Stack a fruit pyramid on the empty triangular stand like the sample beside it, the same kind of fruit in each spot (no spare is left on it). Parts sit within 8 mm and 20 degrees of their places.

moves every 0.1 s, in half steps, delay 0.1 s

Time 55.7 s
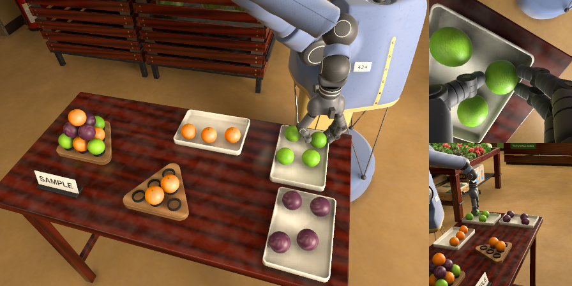C547 R573696436500600500599500514044t500466676i515533678m485533678e490576503

R501490502
R501472502
R496452499
R480432490
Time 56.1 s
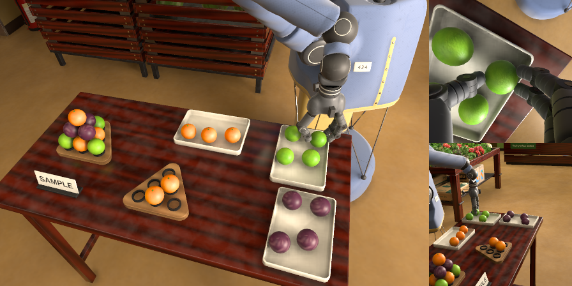C547 R573694436500600500599500514044t500466676i515533678m485533678e490576505

R458424479
R435436468501498502500
R418456459501496502500
R407476453499494503500e479518514
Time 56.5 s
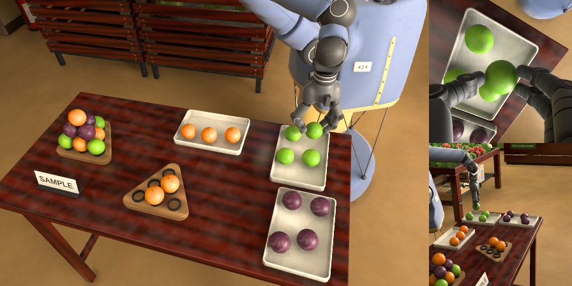C547 R564680432501600500599499514044t500466676i515533678m485533678e489574513

R403488450499492503500
R403492450499492503500e492508503
R403492450499490503500e519478512
R402492452499488504500e524472508
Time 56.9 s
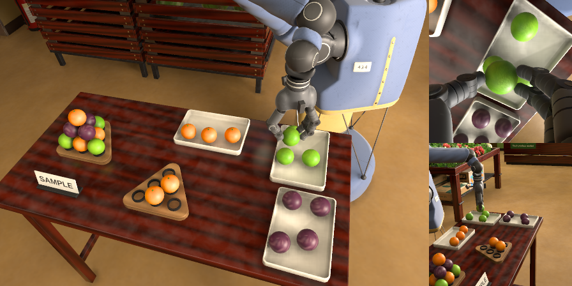C547 R544677421502600500598498520044t500466676i515533678m485533678e486577516

R402490452498488505500e516486496
R399492449497488503500
R399494449499486503500
R401492450499486504500
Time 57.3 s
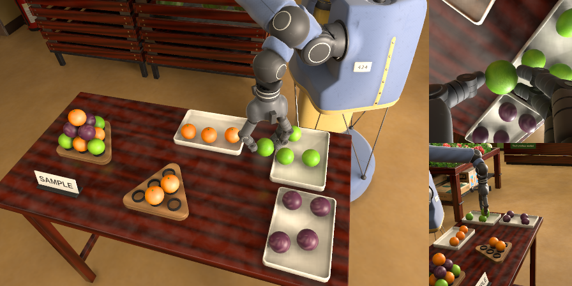C547 R524675410501600500596499528044t500466676i515533678m485533678e489573516

R404492452499486504500
R404490452497486503500
R401492450497486503500
R400492451499486504500
